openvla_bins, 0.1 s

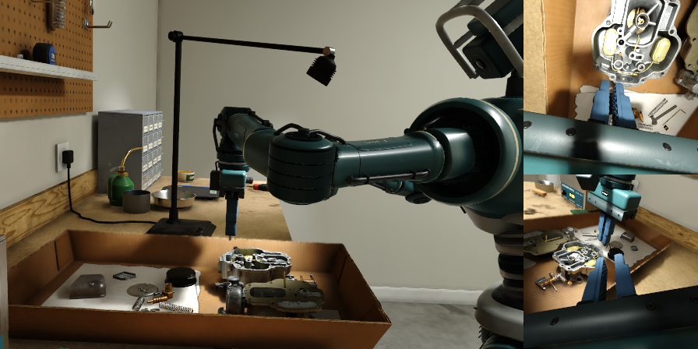R 60 33 1031, -72 27 -64, -66 -55 51, 12. L -61 107 913, -6 99 15, 2 15 -99, 6. Camera 368, 6 -99 -16

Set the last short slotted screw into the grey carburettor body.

128 128 128 128 128 128 29 127 130 128 130 89 123 9
